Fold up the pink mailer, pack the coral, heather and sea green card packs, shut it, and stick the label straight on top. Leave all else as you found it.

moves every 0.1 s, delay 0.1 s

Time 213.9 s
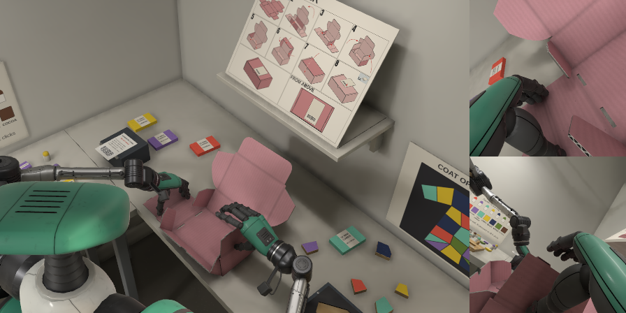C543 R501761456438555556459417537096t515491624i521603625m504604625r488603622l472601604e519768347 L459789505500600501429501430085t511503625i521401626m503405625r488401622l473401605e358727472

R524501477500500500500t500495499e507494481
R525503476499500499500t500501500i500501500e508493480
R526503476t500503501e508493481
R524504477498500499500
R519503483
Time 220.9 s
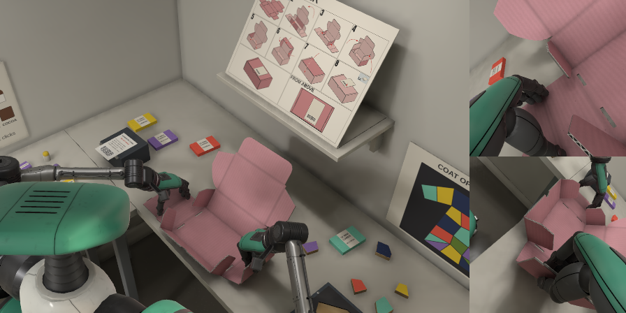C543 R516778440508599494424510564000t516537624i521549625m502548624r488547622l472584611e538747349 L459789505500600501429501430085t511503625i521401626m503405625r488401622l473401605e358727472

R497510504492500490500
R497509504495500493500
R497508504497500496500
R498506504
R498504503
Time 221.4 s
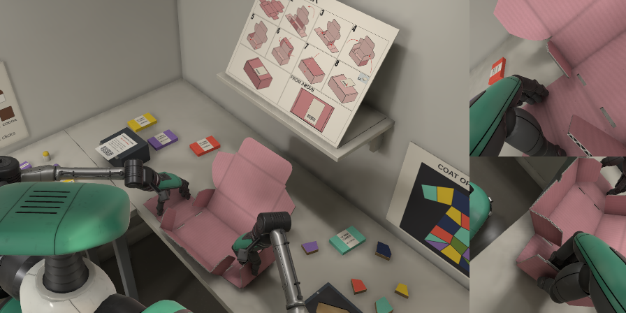C543 R515782441522596482426528561000t516537624i521549625m502548624r488547622l472584611e537746357 L459789505500600501429501430085t511503625i521401626m503405625r488401622l473401605e358727472

hold
hold
hold
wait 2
R498495504
R497489505
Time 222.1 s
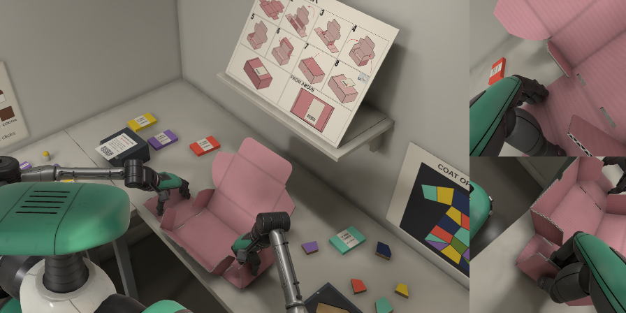C543 R515782441522596482426528561000t516537624i521549625m502548624r488547622l472584611e537746357 L459789505500600501429501430085t511503625i521401626m503405625r488401622l473401605e358727472

R496485507
R496486507
R495487508
R495488508
R495489508
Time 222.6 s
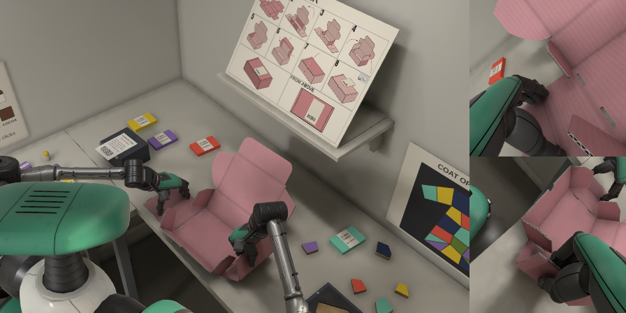C543 R513775444522596482426528561000t516537624i521549625m502548624r488547622l472584611e537744362 L459789505500600501429501430085t511503625i521401626m503404625r488401622l473401605e358727472

R495490507
R497494505
hold
hold
hold
hold
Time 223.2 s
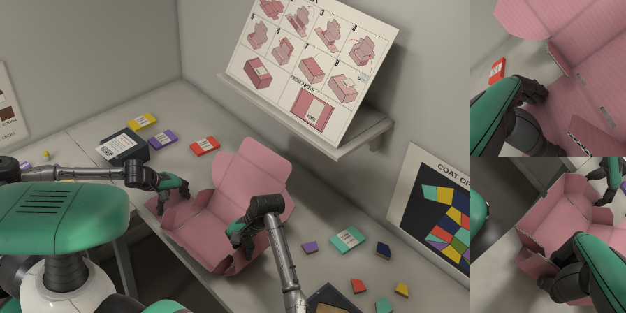C543 R511772445521596483426527561000t516537624i521549625m502548624r488547622l472584611e537743364 L459789505500600501429501430085t511503625i521401626m503405625r488401622l473401605e358727472

Rt501522491i499486494m502494497r500497498l500502500 Lt504502500i500499500m501497501r500499500
Rt500499500i500499500m500499500r500499500l500500501 Lt504505500i500496500m501494501r500496500l499498499
Ri501501500m500501500r500501500l500501500 Lt504508499i500494499m501490501r500493500l499495497
Rt501499499i503502500m500502499r500502500 Lt504509498i500495499m501489500r500493500
Rt500500499i501503500m500503499r500503500l500503499 Lt505509497m501487500
Rt500500499i501507502m499503500r500504500 Lt505510498m501485500
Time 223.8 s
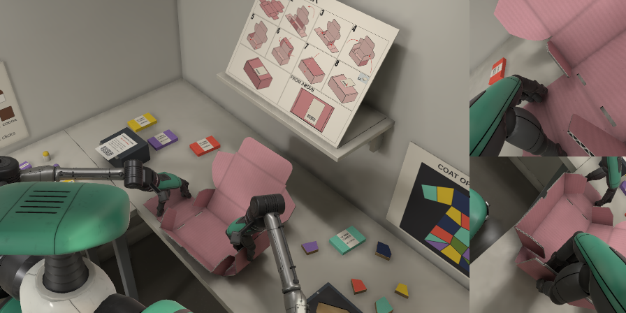C543 R511772445521596483426527562001t515533624i520549625m502549624r488548622l472585610e537743364 L458789505501600502429502430091t511505625i521395624m503404625r488394622l472397603e357727471

Rt500494500i501516500m499512501r500510500l500508497 Lt506510498m501487500l501500500
Rt500488500i500522499m500515501r499515501l499512496 Lt504506499m502486500l501501501
Rt500484500i500520498m501514500r500522501l498516493 Lt502503499m502486500
Rt500484500i500518499m502516500r499520500l499512495 Lm502489499l500499500
Rt500484501i500515501m502518501r500519499l501508496 Lt498497501m501495500
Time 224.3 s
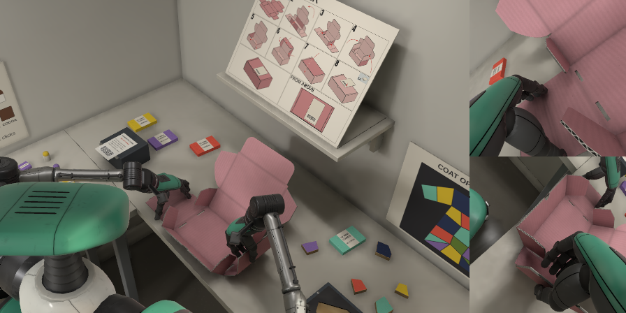C543 R511772445522596483426527562031t515522624i521569625m502565625r487565623l471595607e537743364 L458790505502600502429503430096t518516622i521395625m504389625r488393622l472397603e357728471

Rt500483501i500516501m501520501r501514500l501505497 Lm501499500
Rt500482500i500516500m501520500r501517500 Lt498496502m501501501
Rt500484499i500516500m500518500r500517499 Lt498497501m500503501
Rt500491499i501514499r500513499 Lt498497501i500499500m500504502
Rt500498500i501509499 Lt498497501m500505502
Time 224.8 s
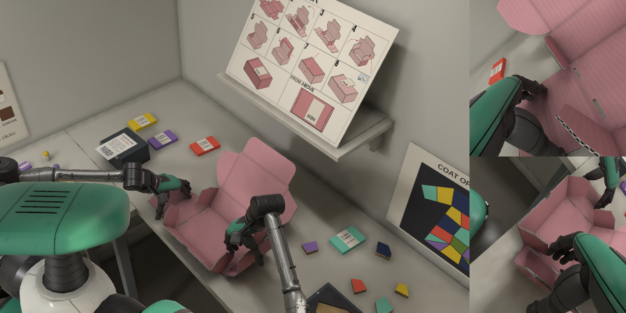C543 R511772445521596483426527562086t515494624i520595626m504595626r488594622l472602604e537743364 L459790505502600502429503430096t516514622i521395624m504386624r488393622l472397603e357728471

Rt500502500 Lt499497501m500507502
Ri500499500 Lm500508502
R500498502t500501500i500497500 Lm500509502
R499493502i500497500 Lt500497501m500510502
R497485504i500499500 Lm500511502
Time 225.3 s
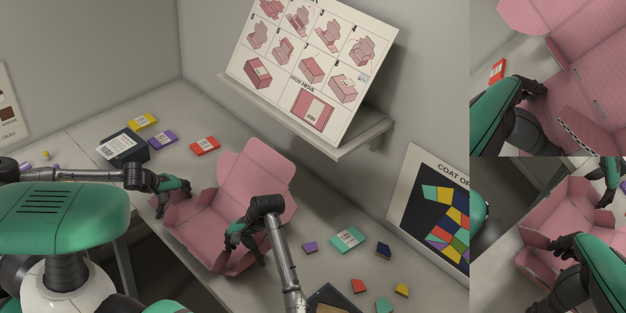C543 R511772445521596483426527562093t515493624i521601625m504600626r488600622l472602604e537743364 L459790505502600502429503430096t515513623i521394624m504388624r488393622l472397603e357728471

R495479505 Lm500512503
R494476505 Lm501513503
R495476505501500501500 Lm501513503
R499481503503500504500e503493500 L498502498m501514503
R504488501507501508500 L498493498m500515503
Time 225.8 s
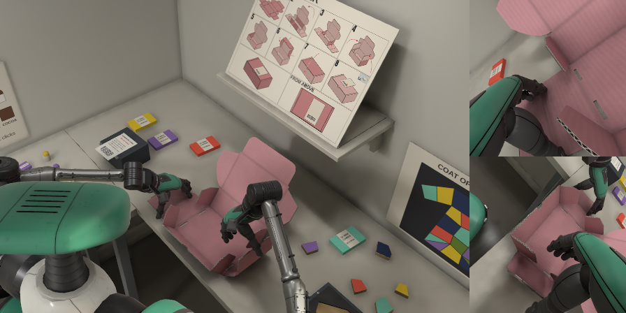C543 R509762447521596483426527562092t515493624i521600625m504600626r488600622l472602603e537740369 L459790505502600502428503430096t515512623i521394624m504389624r488393622l472397603e357728471

R508494498510502512500 L499478498m500516503
R510499496511502514500 L500462499t500501500m500507501
R510500495512501514500 L502453498m500494499
R509502496512501514500 L504457496500501500500m500490498
R508503496512501514500 L509469490500504499500
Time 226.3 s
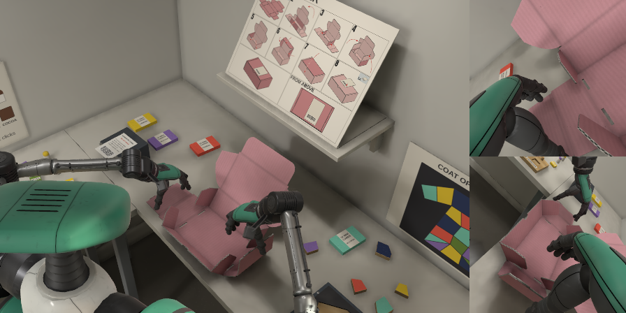C543 R512759447502600499425502566092t515493624i521600625m504600626r488600622l472602603e538743359 L459777504500600500429500430096t515512623i521394624m504402627r488393622l472397603e356724472

R507505496512501514500 L516483482501506499500
R506506496512501513500 L520496479502507499500t500501500
R505507496511500513500 L519504481502506498500e510502504
R504507496511500513500 L512507487501504498500e506501502
R503507497511500513500 L505504494500502499500
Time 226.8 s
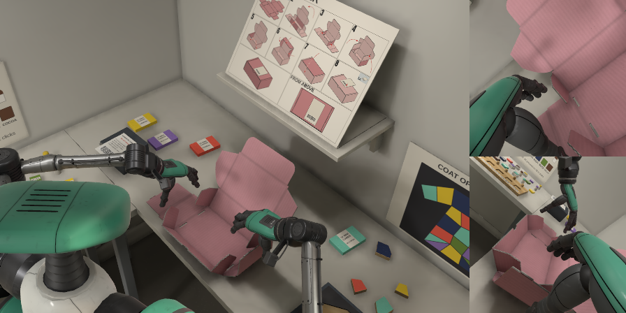C543 R514761446478596520429470564092t515493624i521600625m504600626r488600622l472602603e536750346 L466770497503600502423504437096t515513623i521394624m504394625r488393622l472397603e360723474

R503507497512500513500l500501500
R503509497511500513500l500499500
R503510497511500512500l500499501
R503510497510500512500l500498501
R502510498510500512500l500499501
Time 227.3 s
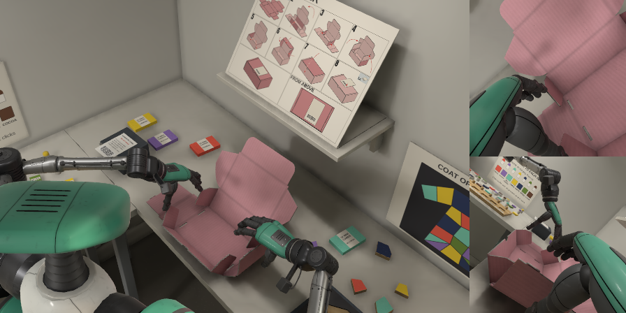C543 R515764445458582538439443555092t515493624i521600625m504600626r488600622l472601604e529758339 L467771495503600502422504438096t515512623i521394624m504394625r488393622l472397603e360723474

R502510498510500511500
R502510498510500511500
R501510498510500512500
R501508499510500511500
R500507499508500508500e490508502
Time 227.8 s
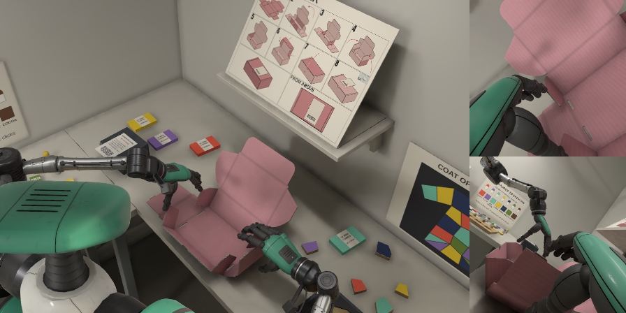C543 R515768445443564552453423543092t515493624i521600625m504600626r488600622l472600604e521766339 L467771495503600502422504438096t515512623i521394624m504394625r488393622l472397603e360723474

R500504499505500505500
L500499500
hold
hold
hold
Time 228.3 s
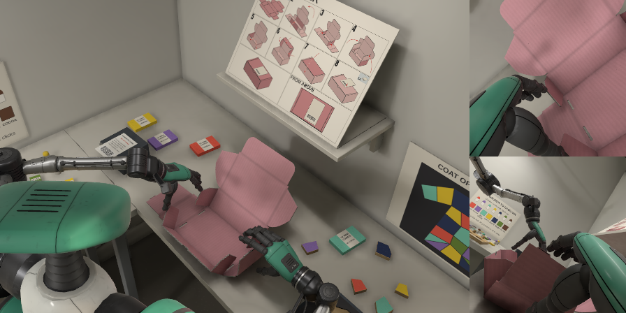C543 R515770445438554556460416536092t515493624i521600625m504600626r488600622l472600604e518769339 L467771495503600502422504438096t515512623i521394624m504394625r488393622l472397603e360723474

hold
hold
R499499499
hold
R500499499
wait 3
L503501503500501500500
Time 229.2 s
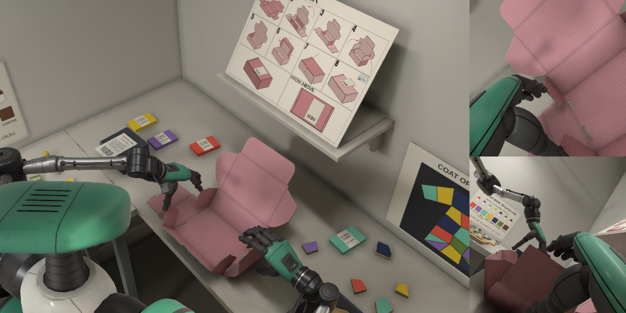C543 R515769444438555556459416537092t515493624i521600625m504600626r488600622l472600604e518768339 L467771495503600502422504438096t515512623i521394624m504394625r488393622l472397603e360723474

L505502506500502500500
L505504506
L502505503
L501505500
hold
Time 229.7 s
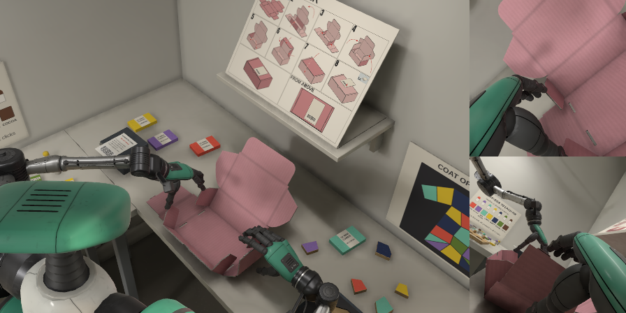C543 R515769444438555556459416537092t515493624i521600625m504600626r488600622l472600604e518768339 L469772497504600503420504440096t514513623i521394624m504394625r488393622l472397603e362724474

hold
hold
Lt501492502i500510502m500506500r500506500l500505503
L500504499t501486502i500516502m500512500r500512500l500509505
L500505499t501485502i500515501m500512500l500510505
Lt502489501i501511500m500512500r500510499l500510504
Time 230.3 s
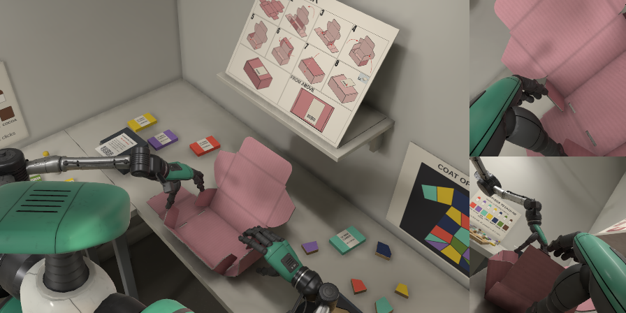C543 R515769444438555556459416536092t515493624i521600625m504600626r488600622l472600604e518768339 L469772497504600503420505440086t513505624i520405626m504403625r488402622l472404606e362724474

Li501511500m500512500r500511500l500510502
L500505499i500512500m500512500r500511500l500512501
L500505499t502498498i500512500m500512500r500512500l500509499
L500503499500501500500t500492499i500512500m500512500r500512500
L500502499t500489500i500512500m500512500r500512500l500507499
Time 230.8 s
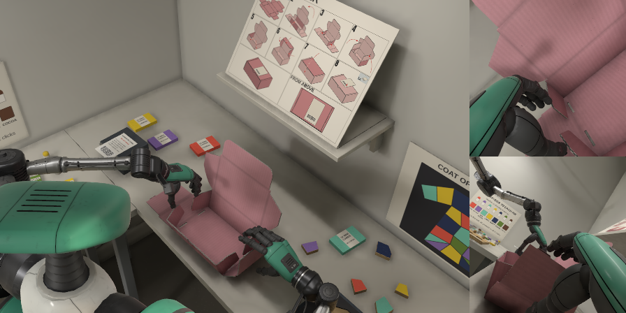C543 R515769444438555556459416537092t515493624i521600625m504600626r488600622l472600604e518769339 L469773497504600502420504440060t515496625i521422625m504420625r488417622l473421610e362724474

Lt500488500i500505500m500507500r500512500l500505500
L500501499t500488500i500504500m500505500r500506500l500506500
Lt500489500m499503500r500504500l500505500
L500501499t500494499i500505499
L500501499t502481495i500511497m500507498
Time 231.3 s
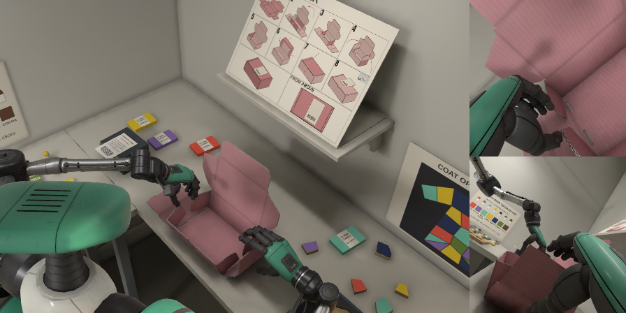C543 R515769444438555556459416537092t515493624i521600625m504600626r488600622l472600604e518768339 L469774497504600502420505440031t515479624i521433626m504432625r488432622l472429609e362724474

L500501499500501500500t502476493i500513496m501508498
R499500500 L500501499t502478493i500510497m501507498
R498501501 L500502500t499511504i500491503m500496502
R496502503 Lt498516506i500488503m499493502
R495503504501500501500
